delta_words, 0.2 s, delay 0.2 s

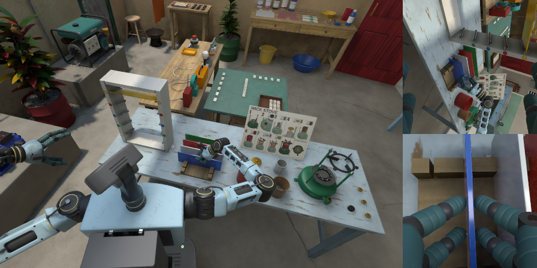R 23 1000 723, -50 84 20, 28 -6 96, 6, tips 18 -11 131, 19 12 131, -19 13 131, -19 -12 131. L -541 660 518, 50 55 68, 25 -83 49, 112, tips 19 66 131, 19 -66 131, -19 -66 131, -19 66 131. Base. Camera 1098, 2 73 68, 100 -3 0

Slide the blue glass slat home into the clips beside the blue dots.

R close 6t500512496i500484494m500486495r500516493 L right 0 B500500500
